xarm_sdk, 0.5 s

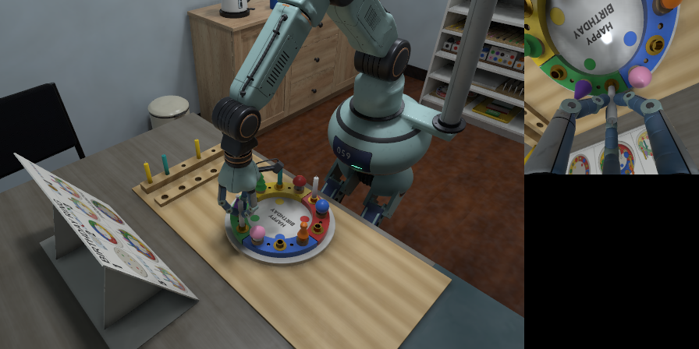R 521 12 108, 0 0 -100, 87 49 0, 8, tips 0 -11 146, 11 6 146, -11 6 146. Base. Camera 934 518 744, -54 -56 -63, -72 69 0
arm.set_servo_cartesian([520.6, 12.3, 107.6, -179.9, 0.1, 119.2])
arm.set_gripper_position(48)
arm.move_thumb(0.0, -11.4, 145.6)
arm.move_index(10.8, 5.7, 145.8)
arm.move_middle(-10.9, 6.0, 145.7)
base.move(0.0, 0.0, 0.0)

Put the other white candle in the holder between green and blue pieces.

arm.set_servo_cartesian([520.6, 12.3, 95.6, -179.9, 0.1, 119.2])
arm.set_gripper_position(0)
arm.move_thumb(0.0, -4.2, 141.7)
arm.move_index(1.0, 0.9, 140.4)
arm.move_middle(-1.0, 1.1, 140.5)
